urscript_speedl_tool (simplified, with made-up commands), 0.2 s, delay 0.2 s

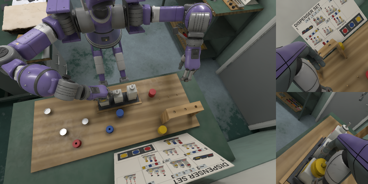R -146 655 271, -1 100 0, 92 1 40, 46, tips 15 16 125, 24 77 126, 6 78 126, -10 40 66. L 252 527 357, 0 100 0, -9 0 100, 50, tips 15 -14 124, 23 -80 126, 7 -80 125, -10 -40 66. Base. Camera 766, 6 90 42, 100 -7 0

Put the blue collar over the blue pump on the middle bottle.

right: speedl(in_tool([-0.001, 0.002, -0.001, -0.03, -0.03, -1.15]), a=5)
right: rq_move(131)
right: set_thumb([0.000, 0.000, 0.000])
right: set_index([0.000, 0.000, 0.000])
right: set_middle([0.000, 0.000, 0.000])
right: set_ring([0.000, 0.000, 0.000])
left: speedl(in_tool([0.000, 0.000, 0.000, 0.00, 0.00, 0.00]), a=5)
left: rq_move(121)
left: set_thumb([0.000, 0.000, 0.000])
left: set_index([0.000, 0.000, 0.000])
left: set_middle([0.000, 0.000, 0.000])
left: set_ring([0.000, 0.000, 0.000])
set_base([0.000, 0.000, 0.00])
